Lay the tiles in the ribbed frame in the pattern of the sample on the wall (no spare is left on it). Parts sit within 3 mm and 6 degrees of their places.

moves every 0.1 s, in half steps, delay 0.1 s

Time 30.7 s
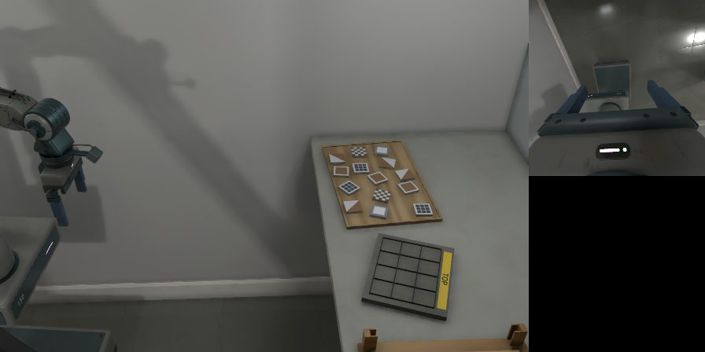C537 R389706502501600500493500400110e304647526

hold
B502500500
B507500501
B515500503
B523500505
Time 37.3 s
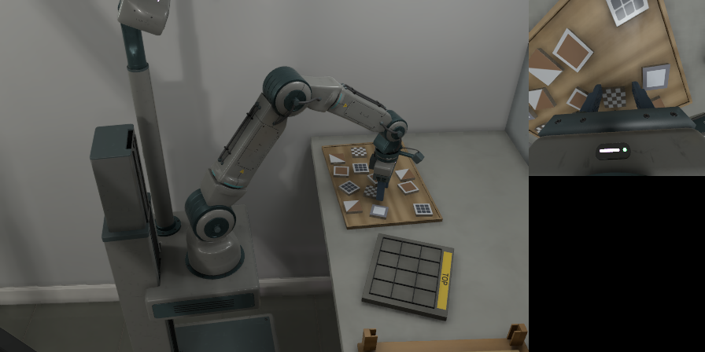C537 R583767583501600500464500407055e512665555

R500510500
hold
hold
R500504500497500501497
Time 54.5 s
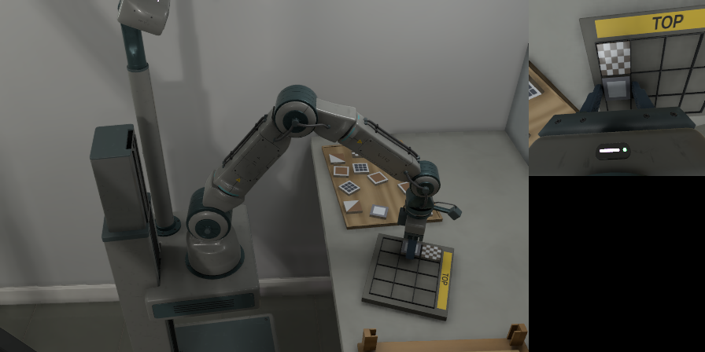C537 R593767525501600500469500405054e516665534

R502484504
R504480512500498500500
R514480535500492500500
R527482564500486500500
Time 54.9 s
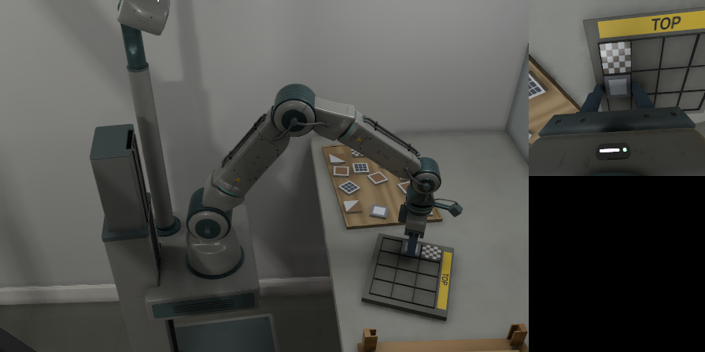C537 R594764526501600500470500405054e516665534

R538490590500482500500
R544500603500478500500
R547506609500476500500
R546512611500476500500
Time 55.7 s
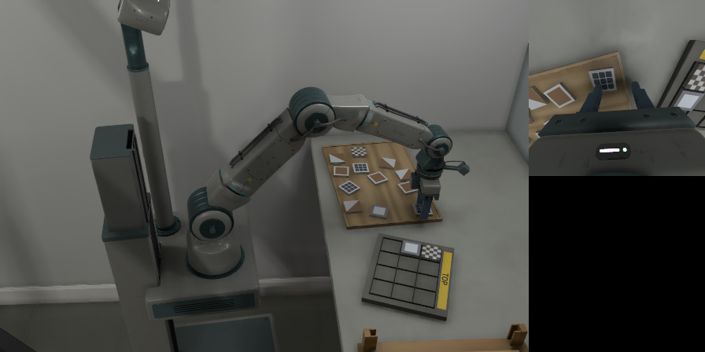C537 R608765562500600500496500400054e527675547

R507500516
hold
hold
hold
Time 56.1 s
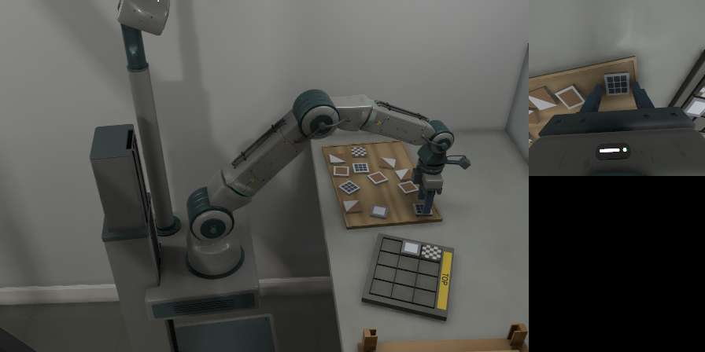C537 R610765567500600500500500400054e529677549

hold
hold
hold
R499500497
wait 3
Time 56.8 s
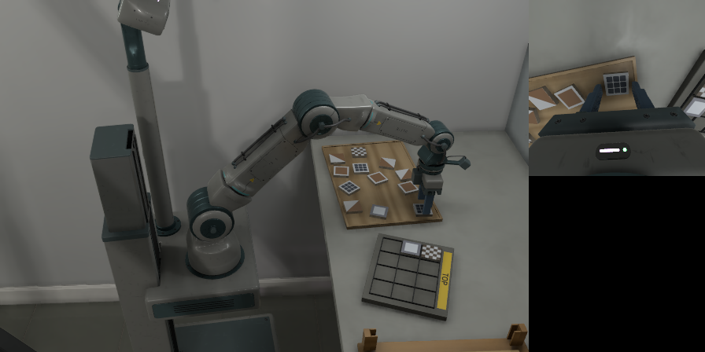C537 R610765566500600500500500400054e528677549

R500510500
R500518500
R500522500
R500514500
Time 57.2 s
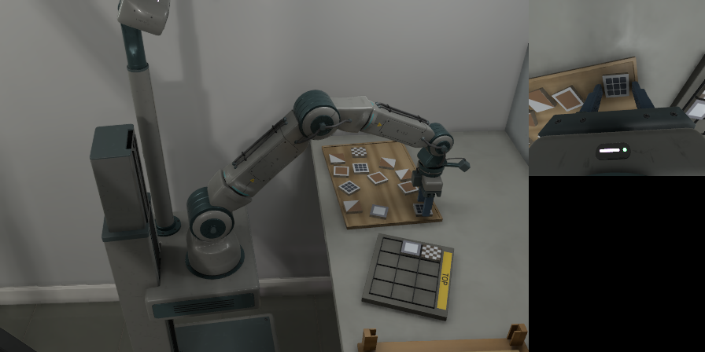C537 R610767567500600500500500400054e529678549

R500508500
hold
hold
hold
R500500500500500500488
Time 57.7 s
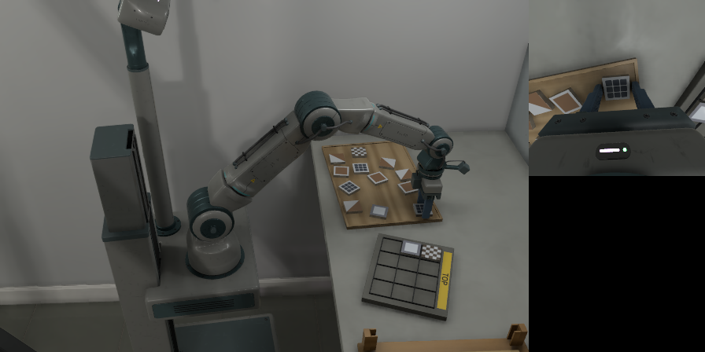C537 R610769567500600500500500400054e530678549

hold
hold
hold
R500494500
R498482499
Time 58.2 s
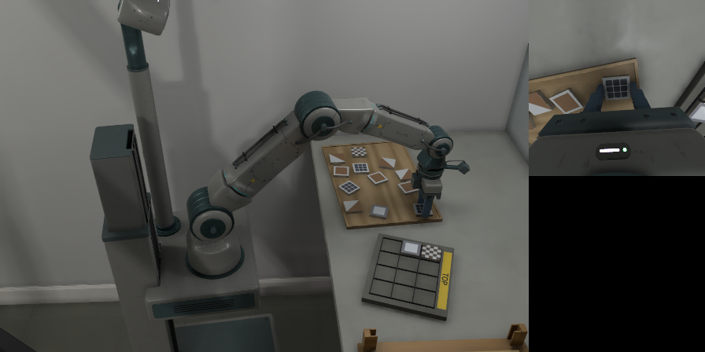C537 R610769567500600500500500400046e530678549

R496470495
R491462488500502500500
R477464469500508500500
R455470444500514500500
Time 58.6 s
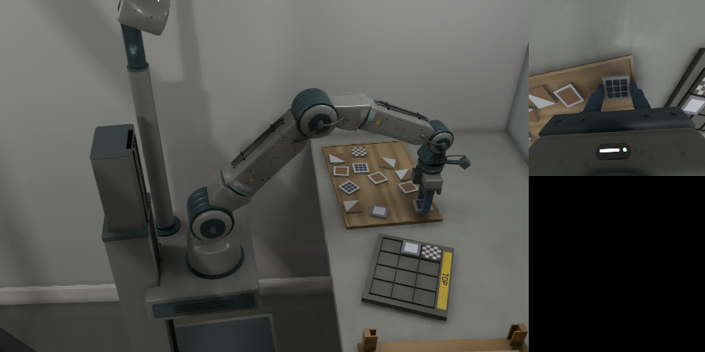C537 R609763565500600500499500400046e528676549

R436480421502520501500
R427490405502522501500
R423502400500524500500
R420508401500524500500
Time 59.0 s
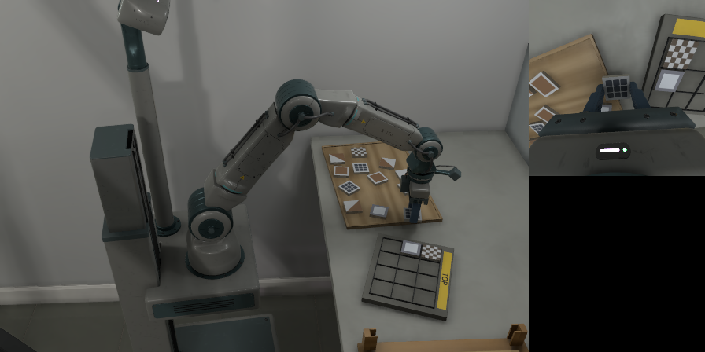C537 R596760548500600501485501401046e518667542

R427512410499522502500
R440512425499518502500
R459508449499512502500
R476502471500506500500
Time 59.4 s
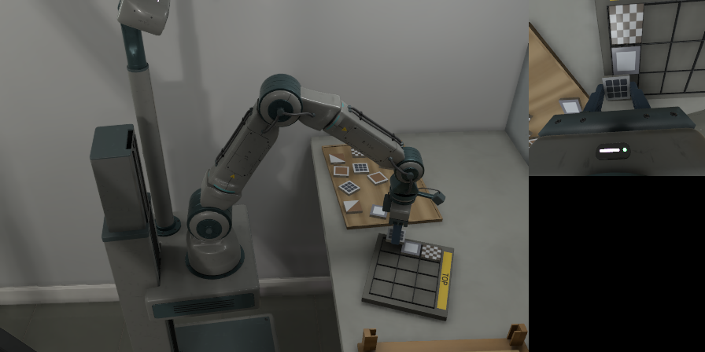C537 R583762531500600500471500404046e508660536

R490500486
hold
hold
hold
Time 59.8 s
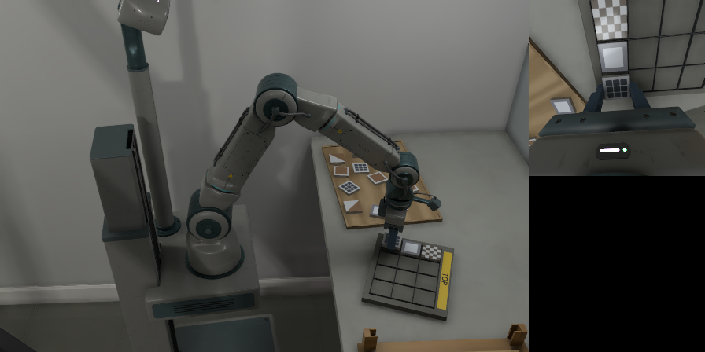C537 R581762528500600500469500405046e505659535

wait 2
R500506500
R500514500
R500520500
R500518500
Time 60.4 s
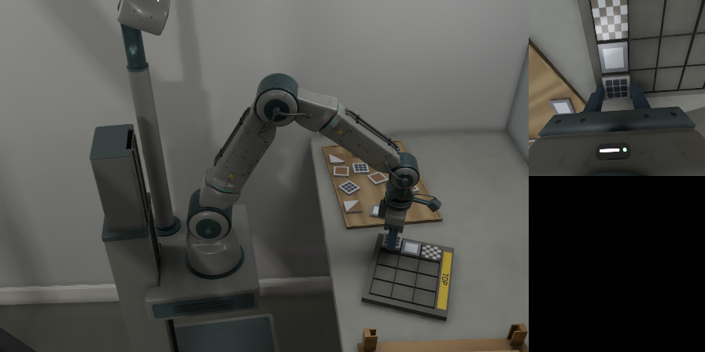C537 R581764528500600500470500405046e506659535

R500512500
R500508500
hold
hold
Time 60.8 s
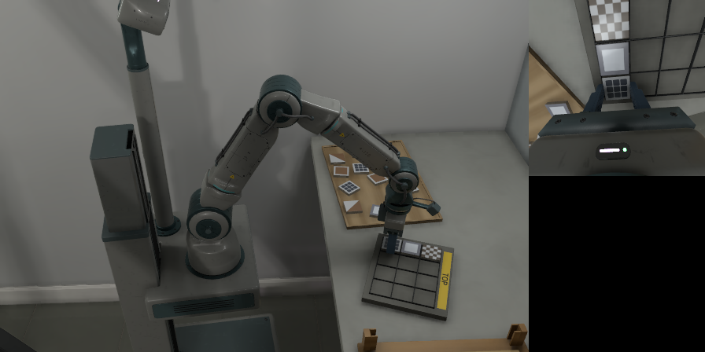C537 R581766528500600500470500405046e507660535

R500502500500500500510
R500502500500500500508
hold
hold
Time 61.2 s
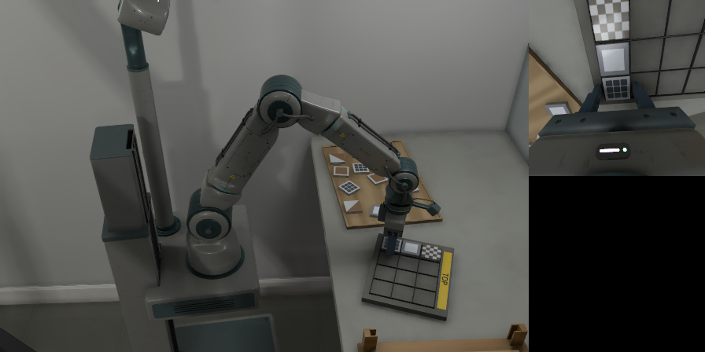C537 R581767528500600500469500405054e508660535

R500496500
R500490500
R498484503500502500500
R497480512500504500500
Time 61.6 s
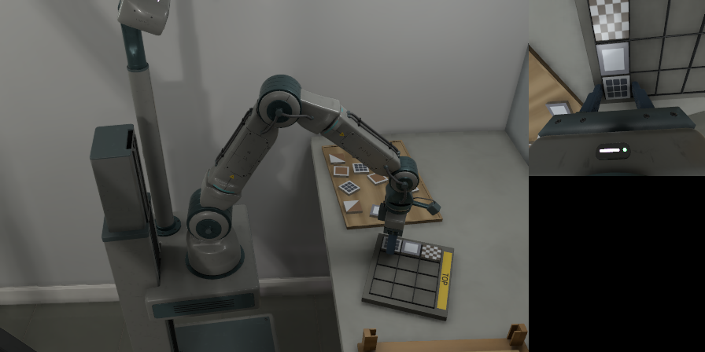C537 R581766528500600500469500405054e507660535

R491480534500510500500
R482482564500516500500
R472488591500524500500
R467492607500528500500
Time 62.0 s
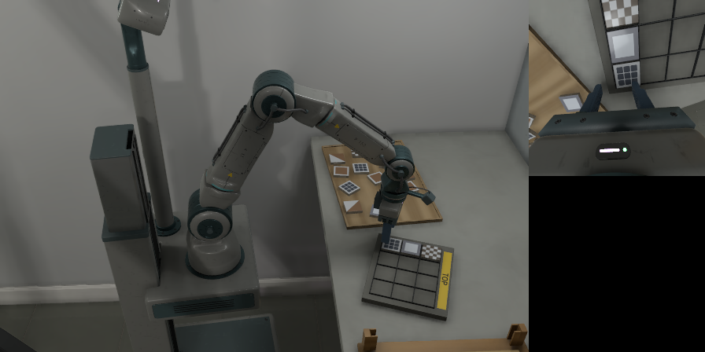C537 R578762537500600500461500408054e504658538

R465498610500530500500
R465500613500530500500
R465502613500530500500
R467504614502530501500
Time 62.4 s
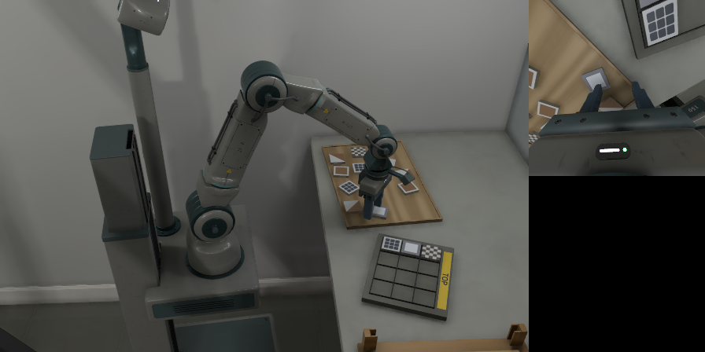C537 R571761560501600500443500418054e498656545

R465510613502530501500
R466514611502530501500
R468516600500526500500
R474512583500522500500
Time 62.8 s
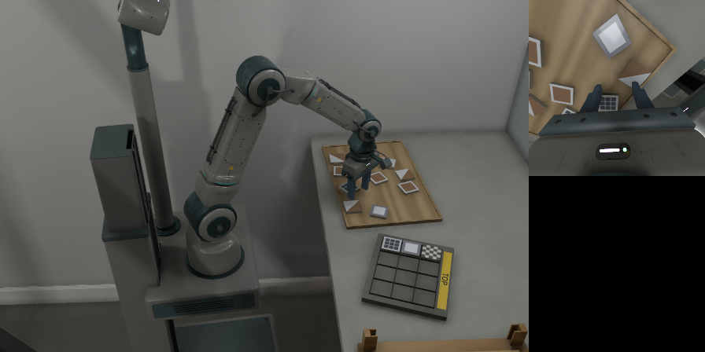C537 R564764583500600500427500431054e496656553

R483508558500516500500
R491504534503510499500
R496502514
R498500503500502500500
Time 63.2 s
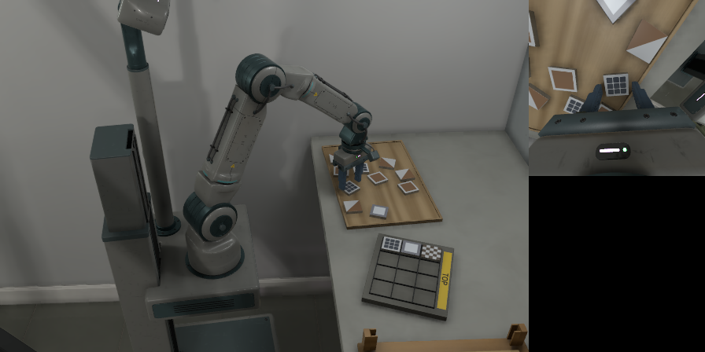C537 R560765593500600501421501439054e496657558

hold
hold
hold
R501510498
R500520500
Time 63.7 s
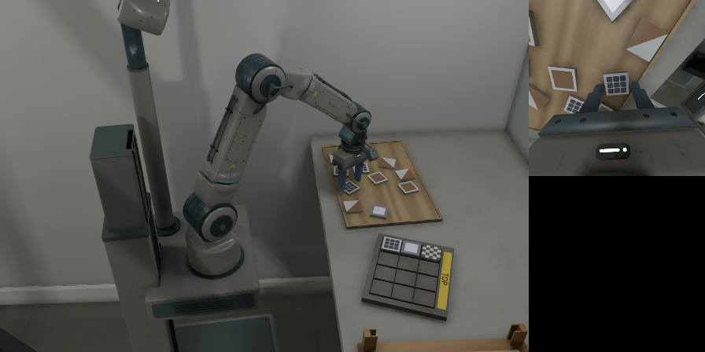C537 R560765593500600500420501440054e496657558

R500522500
R500514500
R500506500
hold
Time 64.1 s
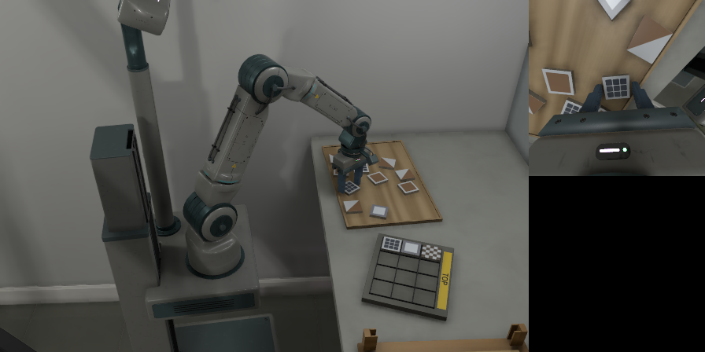C537 R560769593500600500420500440054e497658559

hold
hold
R500500500500500500488
hold
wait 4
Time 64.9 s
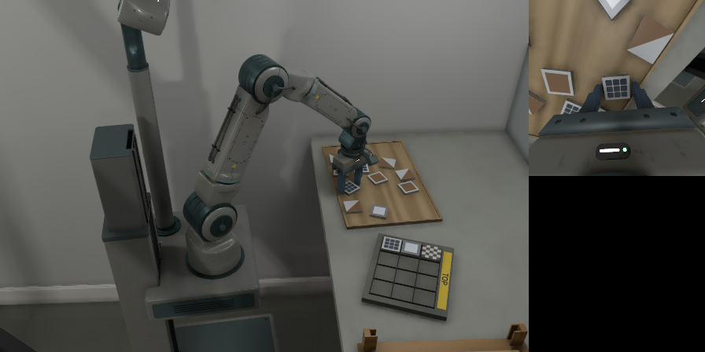C537 R560769593500600500420500440046e498658559

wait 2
R501494498
R501482498
R501470494500498500500
R503464488
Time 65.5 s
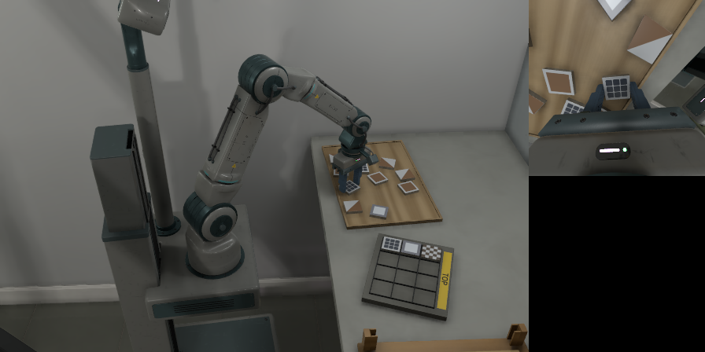C537 R560768593500600500420500439046e497658559

R510464464500494500500
R520470430500490500500
R527478399500484500500
R532488384500482500500
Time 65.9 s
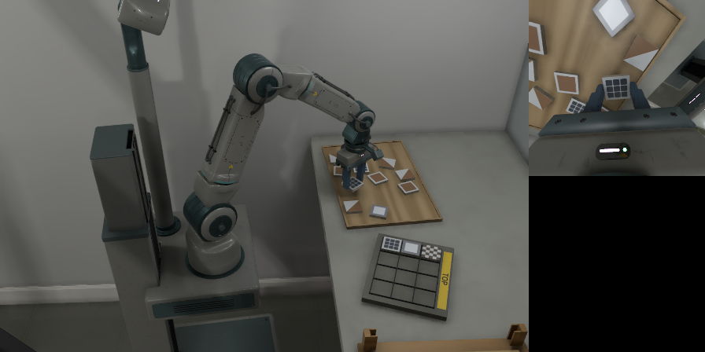C537 R562761586501600500423501436046e494656554

R534494377500480500500
R536498374499480502500
R536500374499480502500
R536500377500482500500
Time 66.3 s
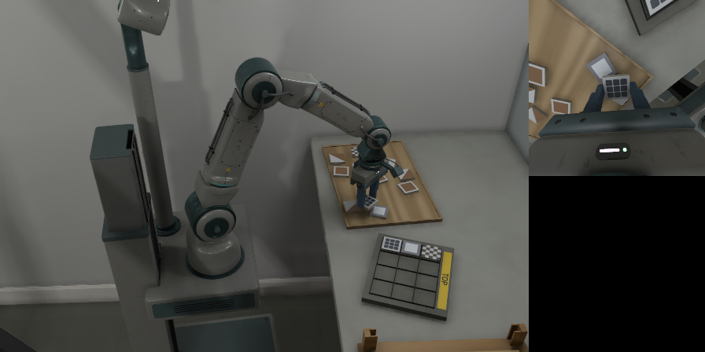C537 R570759562500600501432501426046e496655546

R535500376500482500500
R535498376498480499500
R536500374498480499500
R536500374498480499500
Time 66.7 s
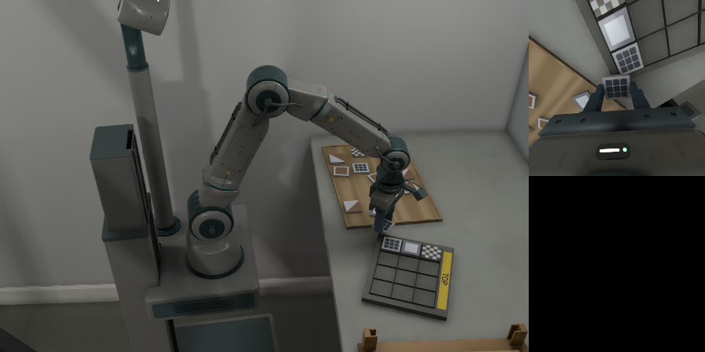C537 R577759537500600500443500418046e501656539

R536502374500480500500
R536504377500480500500
R536508377500480500500
R535512378498480499500
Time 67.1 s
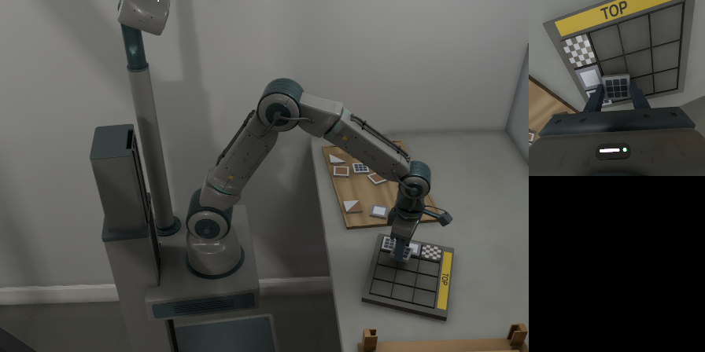C537 R585759511500600500455500411046e509661531

R531512390499484497500
R524512409499486497500
R517508435500490500500
R512504462500494500500
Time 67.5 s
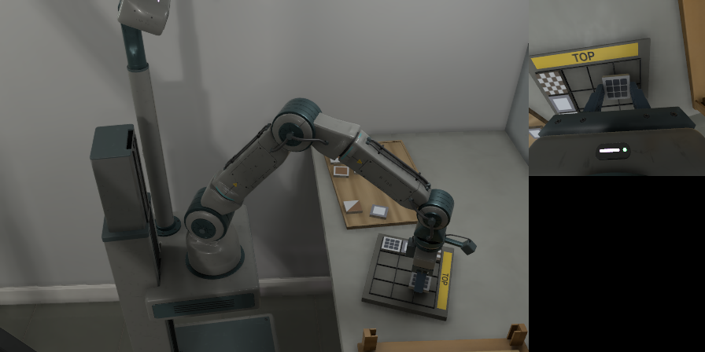C537 R592762489501600500466500406046e517667520

R507500485
hold
R500498500
hold
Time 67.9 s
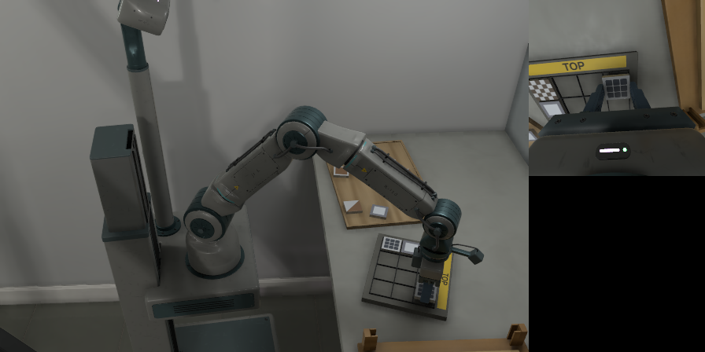C537 R593762484501600500469500405046e519670518

hold
hold
hold
R501500503
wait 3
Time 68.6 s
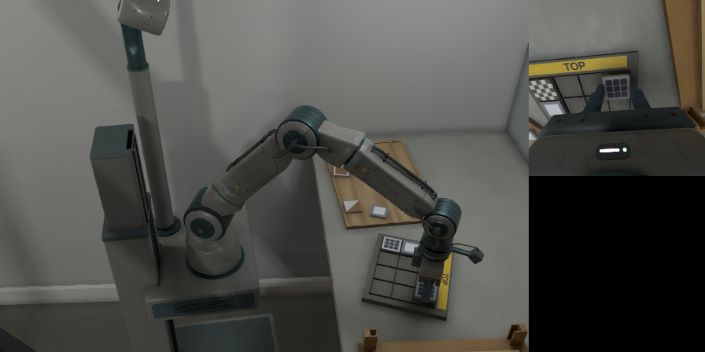C537 R593762484501600500469500405046e519669518

R500506500
R499514502
R499520502
R499518502
R500514500
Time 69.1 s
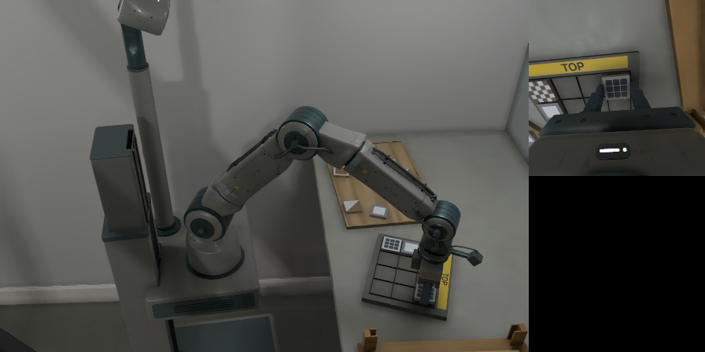C537 R593765484501600500469500405046e520670518

R500508500
hold
hold
R499502502500500500510
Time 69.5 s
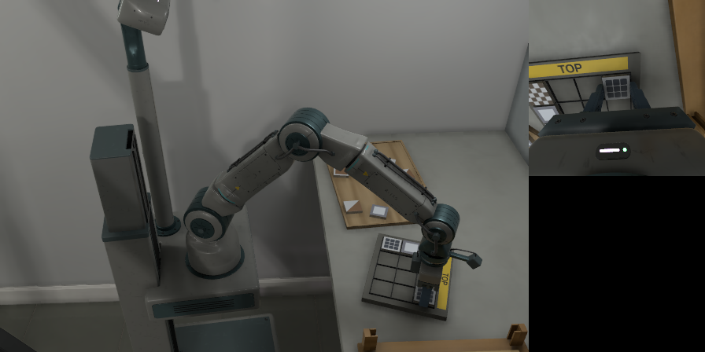C537 R593766484501600500469500405046e520671517

R499502502500500500508
hold
hold
R500498500
R500492500
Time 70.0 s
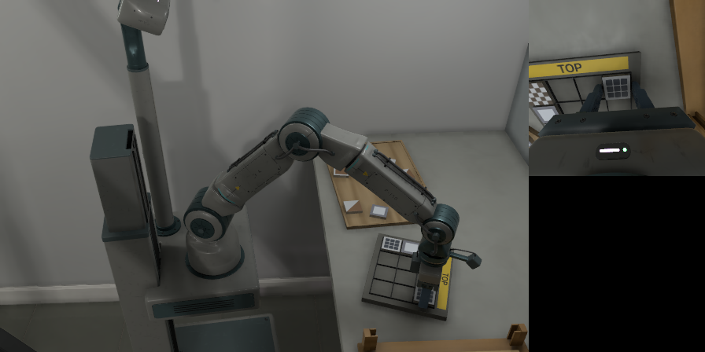C537 R593767484500600500469500405054e520671517

R500486500
R497482508
R494480525500498500500
R485480559500496500500
